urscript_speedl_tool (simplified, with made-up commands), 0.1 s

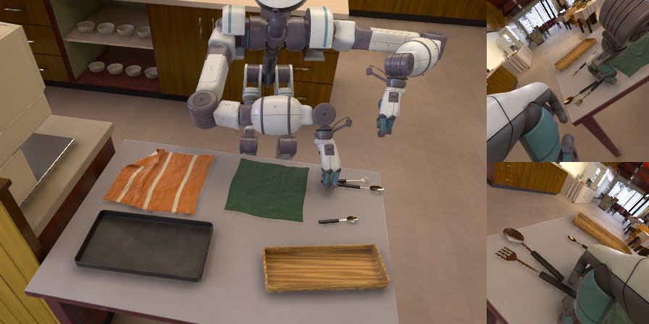R 326 996 990, 1 100 0, 5 0 -100, 13, tips 24 35 133, 26 82 135, 9 54 93. L 533 873 1139, 0 100 0, 18 0 98, 12, tips 24 -35 133, 26 -81 135, 8 -54 93. Base. Camera 997, 1 67 74, 100 -2 0

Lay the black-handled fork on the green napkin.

right: speedl(in_tool([0.001, 0.002, 0.023, 0.00, 0.00, 0.00]), a=5)
right: rq_move(228)
right: set_thumb([0.000, 0.000, 0.000])
right: set_index([0.000, 0.000, 0.000])
right: set_middle([0.000, 0.000, 0.000])
left: speedl(in_tool([0.000, 0.000, 0.000, 0.00, 0.00, 0.00]), a=5)
left: rq_move(228)
left: set_thumb([0.000, 0.000, 0.000])
left: set_index([0.000, 0.000, 0.000])
left: set_middle([0.000, 0.000, 0.000])
set_base([0.000, 0.000, 0.00])
